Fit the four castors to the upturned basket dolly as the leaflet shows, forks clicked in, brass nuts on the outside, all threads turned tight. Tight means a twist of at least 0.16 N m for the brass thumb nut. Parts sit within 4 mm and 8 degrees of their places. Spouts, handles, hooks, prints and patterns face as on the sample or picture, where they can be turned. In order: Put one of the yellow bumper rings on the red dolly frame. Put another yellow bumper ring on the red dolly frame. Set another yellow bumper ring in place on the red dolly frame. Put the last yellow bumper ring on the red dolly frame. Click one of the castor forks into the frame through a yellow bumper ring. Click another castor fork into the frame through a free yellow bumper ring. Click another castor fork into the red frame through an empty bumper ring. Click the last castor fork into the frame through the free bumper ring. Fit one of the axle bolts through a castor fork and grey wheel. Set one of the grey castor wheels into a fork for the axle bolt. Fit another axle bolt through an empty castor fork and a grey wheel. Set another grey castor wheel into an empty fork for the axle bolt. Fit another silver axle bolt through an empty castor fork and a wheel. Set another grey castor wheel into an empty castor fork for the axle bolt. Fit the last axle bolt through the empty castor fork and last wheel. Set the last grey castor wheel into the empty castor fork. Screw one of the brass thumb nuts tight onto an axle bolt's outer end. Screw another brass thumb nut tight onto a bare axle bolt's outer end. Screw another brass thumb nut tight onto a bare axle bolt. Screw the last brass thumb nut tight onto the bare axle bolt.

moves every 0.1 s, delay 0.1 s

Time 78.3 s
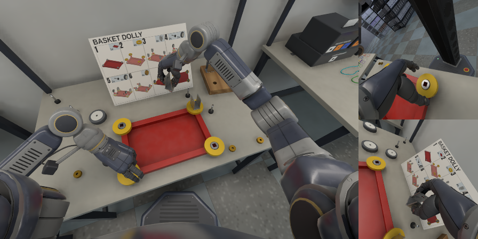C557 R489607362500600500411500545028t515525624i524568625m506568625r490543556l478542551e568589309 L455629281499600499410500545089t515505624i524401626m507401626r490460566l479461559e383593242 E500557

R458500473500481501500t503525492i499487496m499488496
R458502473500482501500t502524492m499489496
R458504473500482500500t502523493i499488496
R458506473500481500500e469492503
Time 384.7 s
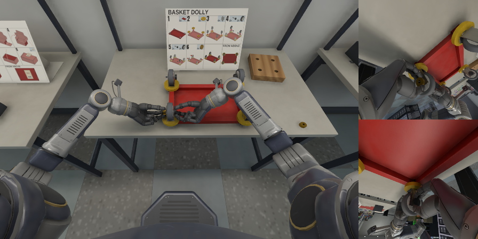C557 R499628342400500498501594465018t512530624i524561625m506564625r490543556l478542551e588611282 L484628341600499502500402479019t517471624i523436624m506436624r491460561l479460555e398607266 E500557

R500498499460499500500 L500499498542499502500l500500498
R500498499472500500500 L499499499530499501500t498488497i500504499m500505498e519518471
R499499498495500500500 L499500499506500500500t499496499i500502500m500502499r500500501l500500501
R499499498518500501500e510502491 L499500499482500500500t501501500i500499500m500500499
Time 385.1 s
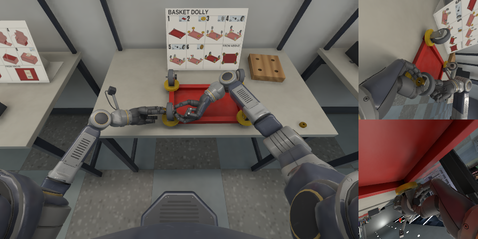C557 R499627342400501498502564423018t512530624i525562625m506564625r490543556l478542551e582605293 L484628341600500502501426433020t516470624i523436625m506435625r491460558l479460553e406618248 E500557

R500500499536500501500 L500500498465500499500t501502500i500498500m500499500
R500500499547500501500 L500501498454500499500t501502500e481471547
R500500499552500501500 L500500499449500499500
R499499499552500501500e507524458 L500499500448500499500i500501500e497471552
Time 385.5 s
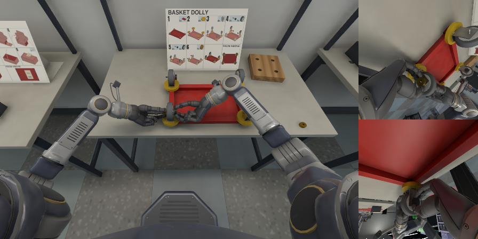C557 R500628342400500497501595470018t515530624i524562625m505563625r490543556l478542551e587609285 L484628341600500503501401483025t516474624i524434625m506434625r491460560l479460554e399610261 E500557

R499499499551500501500 L500500500449500498500t501499500
R499499499550500501500e490527451 L500500500451500499500t499499500i500502501m500502500r499500506l500501505
R499499499541500501500 L500499499459501499500t499496500i500499501m500501500
R499499499528500501500 L500499499472501499500t500491498i500501500m500503499r500499503l500501503
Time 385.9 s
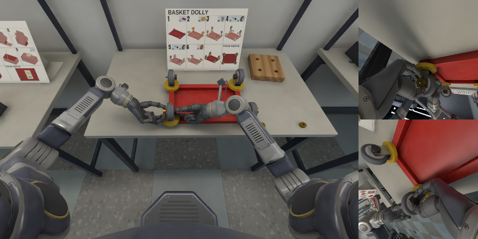C557 R499627342400501498500590543018t515530624i524562626m505563625r490543556l478542551e587620265 L484628341600501503499416555025t515474624i524435625m506435625r490460563l479461557e400600281 E500557

R499500499505500500500 L500500499496500499500t501485496i499504498m500505498r500499498l501499498
R499500499483500500500t500517495i498491497 L500500499518500500500t502484495i499506498m500507497r500500497e491502488
R499501499464500500500e517479540 L499501499536500501500i499506498r500500497
R499500499453500499500 L499501499547500502500t501484496i499507499m500508498r500500497l500500498
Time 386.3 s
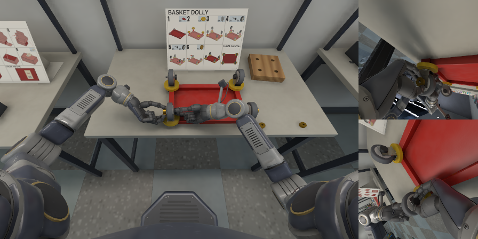C557 R499627342400500498499588547018t514530624i524562625m505564625r490543556l478542551e585622262 L484628341600500502498418558020t515471624i523435625m506436624r490460563l479460557e401599284 E500557

R500500499449500498500 L499500499551499501500i499506498m500507498l500500498e491521456
R500500499448500499500 L499500498552499501500t500483495r500500497l500500498
R500499498449500499500e490477541 L500499498552500501500
R500499498451500499500t504517495i498493498 L500499499550500502500t499483495r500499497l500499498
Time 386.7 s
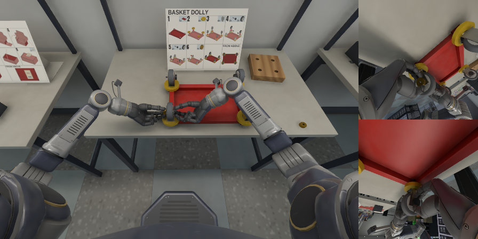C557 R499628342400500498501594465018t512530624i524561625m506564625r490543556l478542551e588611282 L484628341600499502500402479020t517471624i523435625m506437625r490460559l479460554e398607266 E500557

R500498499459500500500 L500499499542499502500e521526458
R500498499472500500500 L500498499529499501500t499488497i500505499m500505498
R499499498496500500500 L499498499506500500500t500496499i500502499m500502499r500501501l500501501
R499499498518500501500 L499499499483500499500t501501500i500499500m500500499
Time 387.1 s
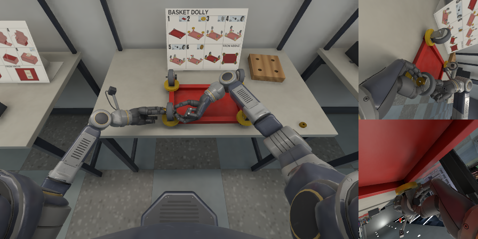C557 R499627342400501498502564424018t512530624i524562625m506564625r490543556l478542551e582605293 L484628341600500502501426433020t516470624i524434625m506435625r490459557l478459552e406618248 E500557

R500500499536500501500e516509480 L500500499464500499500t501503500i499498500m500499500e478476537
R500500499547500501500 L500500499454500499500
R499500499551500501500 L500500499449500499500m500499500e487469553
R499499499552500501500 L500500499448500499500i500501500
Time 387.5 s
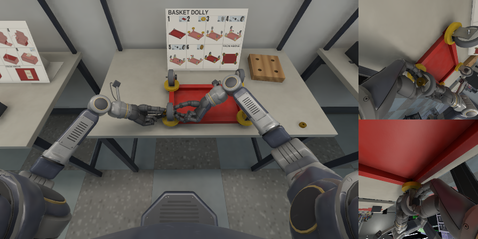C557 R500628342400500498501595470018t515530625i523562626m505563625r490543556l478542551e587609285 L484628341600500502500401483025t516473624i523433625m506434625r490460559l478460554e399610261 E500557

R499499499552500501500e500525454 L500500500449500499500i500502500
R499499499550500501500 L500500500451500499500t499500500i501502500m500502500r500500508l501501506
R499499499542500501500 L500499499459500499500t499499500i501499501m500499501
R499499499529500501500 L500499499472501499500t499494499i500501500m500502500r500499505l501500504e511491522
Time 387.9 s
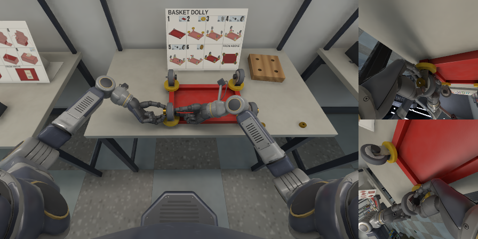C557 R499628342400500498499590543018t515530625i523562626m505563625r490543556l478542551e587620265 L484628341600500503499416555025t516474624i523434625m506435625r491460562l479461557e400600281 E500557

R499499499505500500500 L500500499496501499500t500487497i499504499m500505498r500499498l500499499
R499500499482500500500t500517494i499491497e512488521 L499500499518500500500t501482495i499508498m499508497r500500497
R499501499464500499500 L499501498536499501500r500500497l501500497
R499501498454500499500 L499501498547500501500r500500497l501500498
